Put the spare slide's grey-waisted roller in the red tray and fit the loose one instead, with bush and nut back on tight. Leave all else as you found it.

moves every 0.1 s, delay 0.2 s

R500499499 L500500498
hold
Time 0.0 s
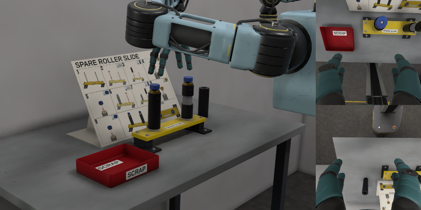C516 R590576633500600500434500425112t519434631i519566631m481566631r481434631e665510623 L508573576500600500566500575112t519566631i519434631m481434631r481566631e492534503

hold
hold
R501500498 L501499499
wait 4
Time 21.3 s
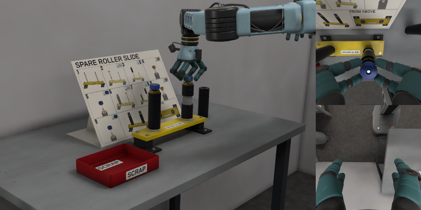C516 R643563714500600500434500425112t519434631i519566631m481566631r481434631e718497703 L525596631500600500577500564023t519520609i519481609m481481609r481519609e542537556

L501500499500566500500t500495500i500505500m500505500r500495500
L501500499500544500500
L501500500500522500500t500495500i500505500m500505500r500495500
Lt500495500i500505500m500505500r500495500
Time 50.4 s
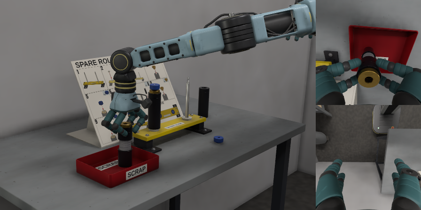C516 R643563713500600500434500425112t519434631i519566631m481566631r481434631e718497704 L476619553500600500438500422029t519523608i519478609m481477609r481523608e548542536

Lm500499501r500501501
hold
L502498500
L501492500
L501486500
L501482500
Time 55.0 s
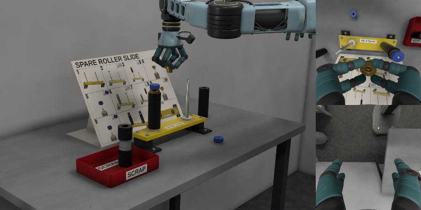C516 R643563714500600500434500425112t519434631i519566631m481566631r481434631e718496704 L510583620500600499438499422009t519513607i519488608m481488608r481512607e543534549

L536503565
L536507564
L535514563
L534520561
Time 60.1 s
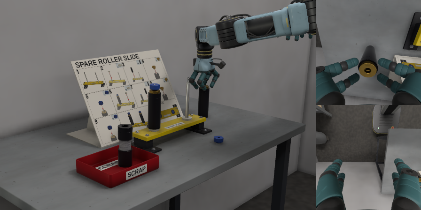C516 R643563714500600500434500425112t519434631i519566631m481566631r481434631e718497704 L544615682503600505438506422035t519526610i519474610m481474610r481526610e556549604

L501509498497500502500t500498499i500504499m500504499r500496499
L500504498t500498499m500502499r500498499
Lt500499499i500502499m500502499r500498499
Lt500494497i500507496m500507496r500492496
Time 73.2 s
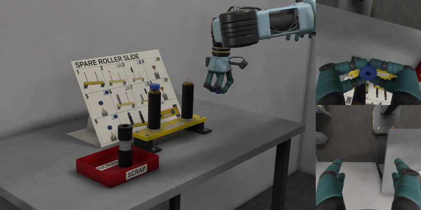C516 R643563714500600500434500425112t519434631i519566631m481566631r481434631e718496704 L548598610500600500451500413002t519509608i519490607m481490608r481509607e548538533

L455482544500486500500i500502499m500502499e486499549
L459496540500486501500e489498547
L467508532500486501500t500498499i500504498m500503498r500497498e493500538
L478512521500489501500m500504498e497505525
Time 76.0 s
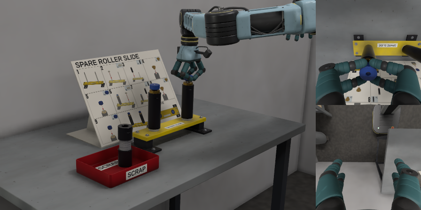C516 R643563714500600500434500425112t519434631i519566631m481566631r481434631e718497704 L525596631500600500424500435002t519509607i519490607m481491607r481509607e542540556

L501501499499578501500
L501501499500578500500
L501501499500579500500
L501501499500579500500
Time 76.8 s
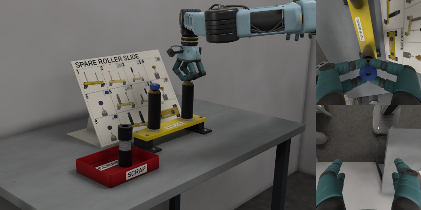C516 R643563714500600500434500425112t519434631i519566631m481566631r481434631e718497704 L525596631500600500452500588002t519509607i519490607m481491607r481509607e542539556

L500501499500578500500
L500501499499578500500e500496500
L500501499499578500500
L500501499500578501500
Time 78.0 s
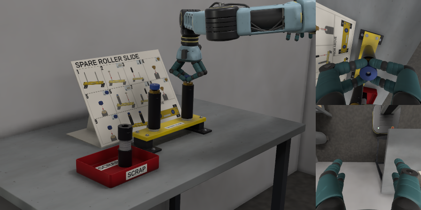C516 R643563714500600500434500425112t519434631i519566631m481566631r481434631e718496704 L525596631500600500576500435002t519509607i519490607m481491607r481509607e542537556

L500501499500533500500t500506501i500495501m500494501r500505501
Lt500509502i500491502m500491502r500509502
Lt500509502i500491502m500490502r500509502
L501500499500502500500t500507501i500492502m500492502r500508502
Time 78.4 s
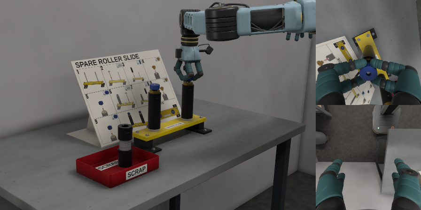C516 R643563714500600500434500425112t519434631i519566631m481566631r481434631e718496704 L525596631500600500538500407007t519512608i519488607m481489607r481512607e542537556

Lt500503501i500497501m500497501r500503501
Lt500501500i500499500r500501500
L501499499t500499500
hold
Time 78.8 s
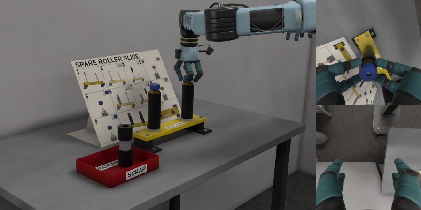C516 R643563714500600500434500425112t519434631i519566631m481566631r481434631e718496704 L525596631500600500535500406023t519520610i519480609m481481609r481520609e542537556

L500500499500496500500e499495503
L500499499500475500500e499496503
L501499499500451500500
L501498499500432500500
L501499499500425500500
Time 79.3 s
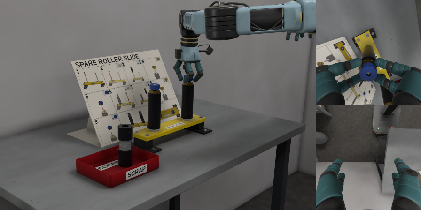C516 R643563714500600500434500425112t519434631i519566631m481566631r481434631e718496704 L524597631500600500541500409022t519519609i519481609m481481609r481519609e542536556

L501499499500422500500
L501499499500422500500
L501499499500422500500
L501499499500422500500
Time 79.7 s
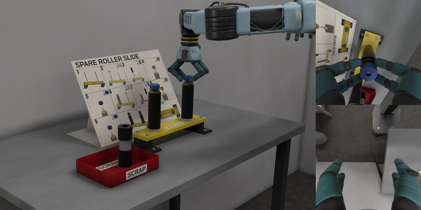C516 R643563714500600500434500425112t519434631i519566631m481566631r481434631e718497704 L524596631500600500594500467022t519519609i519481609m481481609r481519609e542537556

L501499499500422500500
L501500499500421500500e500499501
L500499499501421500500
L500499499501421501500
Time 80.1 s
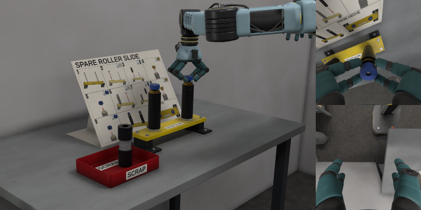C516 R643563714500600500434500425112t519434631i519566631m481566631r481434631e718497704 L525596631500600500585500553022t519519609i519481609m481481609r481519609e542538556

L501499499500422500500
L501499499500422500500
L501499499500422500500
L501499499500422500500
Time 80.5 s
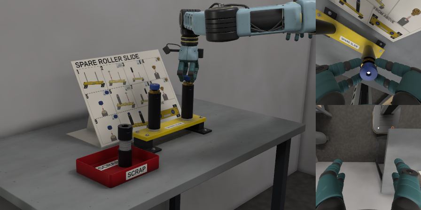C516 R643563714500600500434500425112t519434631i519566631m481566631r481434631e718496704 L524596631500600500500500600022t519519609i519481609m481481609r481519609e542538556

L501499499500422500500
L501499500500422500500e500500501
L501499500500422500500
L501499499500422500500
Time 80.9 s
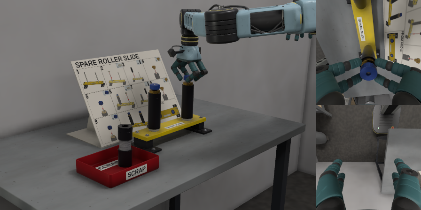C516 R643563714500600500434500425112t519434631i519566631m481566631r481434631e718496704 L524596631500600500429500571022t519519609i519481609m481481609r481519609e542539556

L501499499501421499500
L500499499501425500500t500495500i500505500m500505500r500495500
L500499499500444500500
L501500499500467500500t500495500i500505500m500505500r500495500
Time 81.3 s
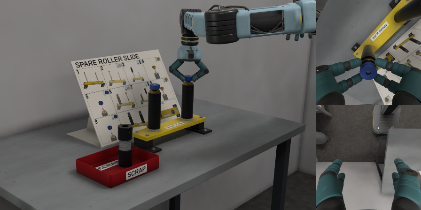C516 R643563714500600500434500425112t519434631i519566631m481566631r481434631e718497704 L525596631500600500403500478022t519519609i519481609m481481609r481519609e542540556

L501500499t500495500i500505500m500505500r500495500
Lt500496500i500505500m500505500r500495500
Lt500499499i500502499m500502499r500498499
Lt500498497i500505496m500505496r500496496
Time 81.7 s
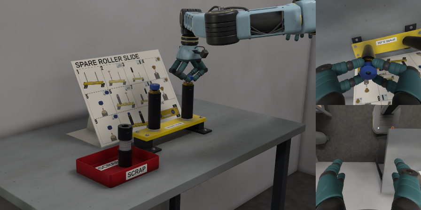C516 R643563714500600500434500425112t519434631i519566631m481566631r481434631e718497704 L525596631500600500419500442010t519512610i519486609m481487610r481513609e542540556

Lt500495495i500508493m500508493r500492493
Lt500496497i500506495m500507495r500494495
L500498499500513500500i500505497r500494497
L500498499500537500500t500497499i500504498m500505497
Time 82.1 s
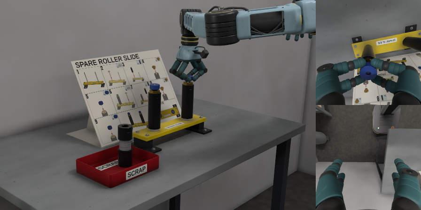C516 R643563714500600500434500425112t519434631i519566631m481566631r481434631e718497704 L525596631500600500419500442006t519511608i519488608m481489608r481512608e542540556

L500498499500559500500e499494502
L501498499500572500500i500505498m500505497
L501498499500577500500t500497498i500506496m500506496r500495497
L501499499500578500500t500496498i500507496m500507495r500494496
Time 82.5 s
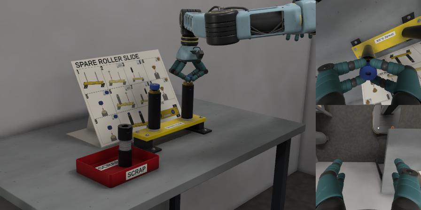C516 R643563714500600500434500425112t519434631i519566631m481566631r481434631e718497704 L524596631500600500404500471005t519510608i519489608m481489608r481510607e542540556

L501499499500579500500i500507495
L501499499500579501500t500495497i500508495m500508494r500492495
L501499499500579501500t500496498i500507496m500508495r500493496
L501499499500578501500
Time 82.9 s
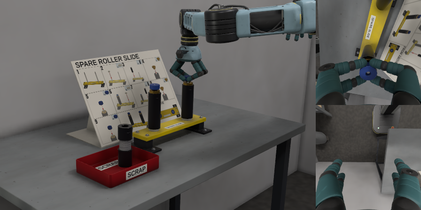C516 R643563714500600500434500425112t519434631i519566631m481566631r481434631e718497704 L525596631500600500417500555003t519509608i519490608m481490608r481510607e542539556

L501499499500578500500t500497498i500505497m500506496r500495497
L501499499500578500500t500497498
L500499499500579500500t500498499i500504498m500504497r500496498e500497500
L500499499500579500500i500503498r500497498
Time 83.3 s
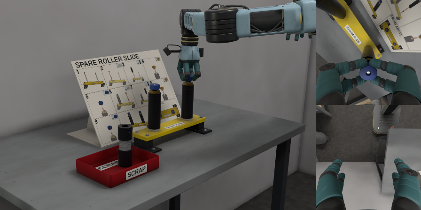C516 R643563714500600500434500425112t519434631i519566631m481566631r481434631e718497704 L525596631500600500503500600003t519509608i519490608m481490608r481510608e542538556

L500499499500579500500
L501499499500578500500t500498499m500504498r500497498
L501499499500578500500i500503498m500503498
L500499499500578500500
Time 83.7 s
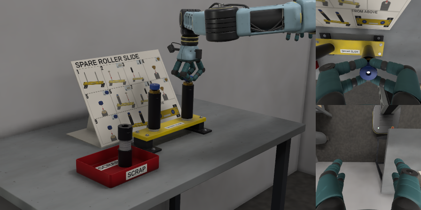C516 R643563714500600500434500425112t519434631i519566631m481566631r481434631e718496704 L525596631500600500573500568003t519510608i519490608m481490608r481511608e542538556

L500499499500579500500
L500500499500579500500e499495502
L500500499500578500500
L500500499500578500500
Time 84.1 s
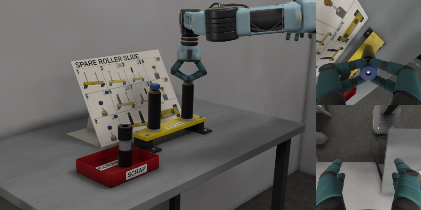C516 R643563714500600500434500425112t519434631i519566631m481566631r481434631e718496704 L525596631500600500599500486004t519510609i519490608m481490609r481511608e542538556

L500499499500566500500t500499499i500501499m500502499r500498499
L500499499500544500500t500501500i500501500m500501500r500501500
L500499499500523500500t500502500i500498500m500498500r500502500
Lt500504500i500496500m500496500r500504500
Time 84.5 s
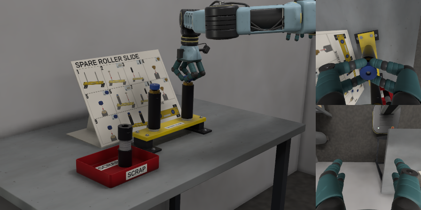C516 R643563714500600500434500425112t519434631i519566631m481566631r481434631e718497703 L525596631500600500546500411004t519510609i519489608m481490609r481511608e541536556

Lt500508500i500492500m500491500r500508500
Lt500509500i500491500m500491499r500509500
L501500499t500507500i500492500m500494500
Lt500502500i500498500m500498500r500501500
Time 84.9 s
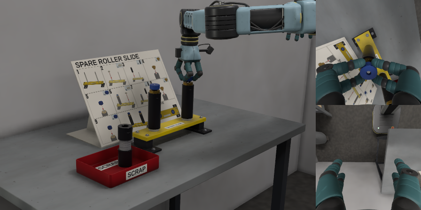C516 R643563714500600500434500425112t519434631i519566631m481566631r481434631e718497703 L524596631500600500535500406012t519514609i519486609m481486609r481515608e541536556

Lt500499500
hold
hold
hold
hold
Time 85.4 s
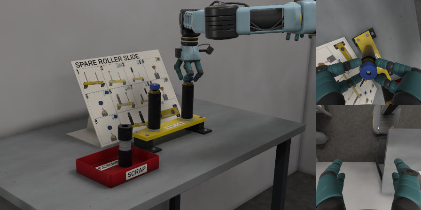C516 R643563714500600500434500425112t519434631i519566631m481566631r481434631e718497703 L525596631500600500535500406022t519519609i519481609m481480609r481519609e541536556

L501500498500475500500
L501500499500450500500
L501499499500430500500
L501499499501424500500
L501499499501422500500
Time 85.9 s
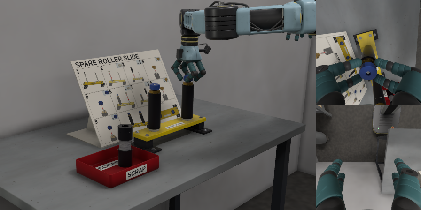C516 R643563714500600500434500425112t519434631i519566631m481566631r481434631e718497703 L525596631500600500563500422022t519519609i519481609m481480609r481519609e541537556

L501500498500422500500
L501499499500422500500e500498501
L501499499500422500500
L501499499500422500500
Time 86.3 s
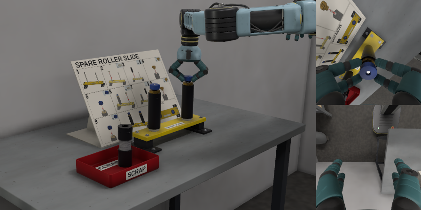C516 R643563714500600500434500425112t519434631i519566631m481566631r481434631e718497703 L525596631500600500600500500022t519519609i519481609m481480609r481519609e542538556

L501500499500421500500
L501500499500421500500
L501500499501422500500
L501499499501422500500
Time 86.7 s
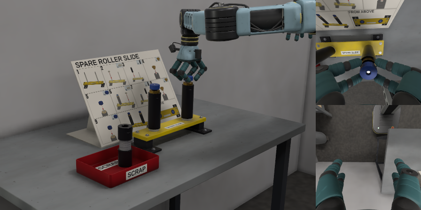C516 R643563714500600500434500425112t519434631i519566631m481566631r481434631e718497704 L525596631500600500562500578022t519519609i519481609m481480609r481519609e542537556

L501499499500422500500
L501499499500422500500
L501500499500422500500e500500501
L501500500500422500500
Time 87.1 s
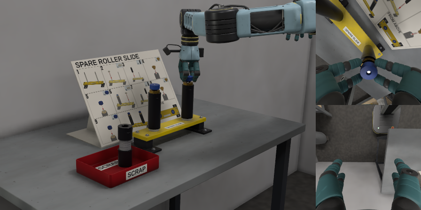C516 R643563714500600500434500425112t519434631i519566631m481566631r481434631e718497704 L525596631500600500478500598022t519519609i519481609m481480609r481519609e542538556

L500499500500421500500
L501499499500421500500
L501499499500421500500
L501499499501422500500
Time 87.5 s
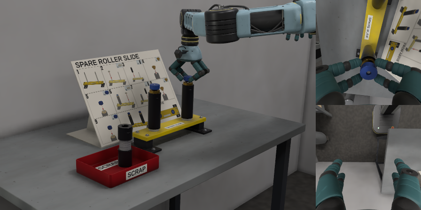C516 R643563714500600500434500425112t519434631i519566631m481566631r481434631e718496704 L525596631500600500410500543022t519519609i519481609m481480609r481519609e542539556

L501500499501426499500t500495500i500504500m500505500r500496500e500500500
L500500499500445499500
L500500499500467500500t500495500i500505500m500505500r500496500
L501499499500486500500t500495500i500504500m500505500r500496500
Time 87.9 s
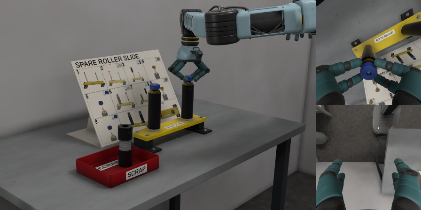C516 R643563714500600500434500425112t519434631i519566631m481566631r481434631e718496704 L525596631500600500409500459018t519517609i519482609m481482609r481518609e542540556

L501499499t500496500i500504500m500505500r500496500
Lt500501500i500504501m500501500r500496501
Lt500499499i500501499m500502498r500499499
Lt500497497i500504496m500506495r500495496
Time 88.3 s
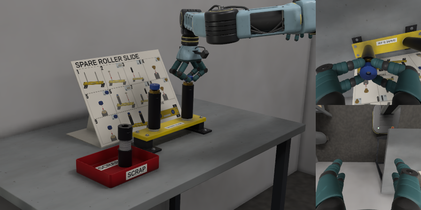C516 R643563714500600500434500425112t519434631i519566631m481566631r481434631e718496704 L525596631500600500419500442008t519512609i519487609m481487610r481513609e542539556

Lt500494496i500507494m500510493r500492494
L501499499500513500500t500494496r500492494
L501499499500537500500
L501498499500560500500
L501498499500573500500t500497498
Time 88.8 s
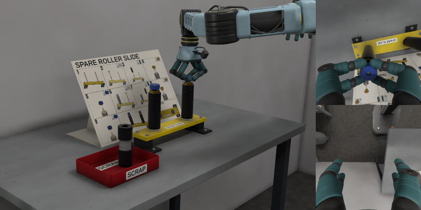C516 R643563714500600500434500425112t519434631i519566631m481566631r481434631e718497704 L525596631500600500415500448003t519510607i519490607m481489608r481512608e542539556

L501498499500577501500
L501499499500578501500
L501499499500578501500
L501499499500578500500
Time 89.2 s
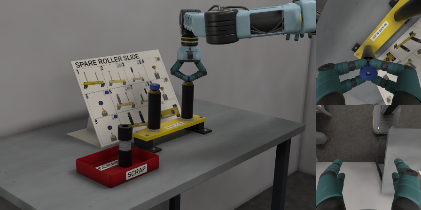C516 R643563714500600500434500425112t519434631i519566631m481566631r481434631e718497704 L525596631500600500401500514003t519509607i519490607m481489608r481512608e542539556

L501498499500578500500e499495503
L501498499500579500500
L501499499500579501500
L501499499500579501500
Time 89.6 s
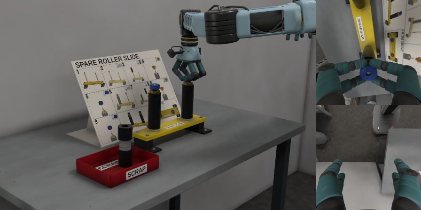C516 R643563714500600500434500425112t519434631i519566631m481566631r481434631e718497704 L525596631501600500459500591003t519509607i519490607m481489608r481512608e542538556

L502499499500578501500
L502499499500578500500
L502499499500578500500
L502499499500579500500
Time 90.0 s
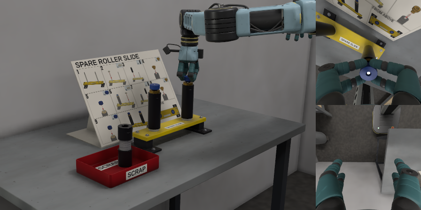C516 R643563714500600500434500425112t519434631i519566631m481566631r481434631e718497704 L524596631500600500536500593003t519509607i519490607m481489608r481512607e542538556

L502499499500579500500
L501499499500579500500e500497500
L501499498500578500500
L501499498500578500500
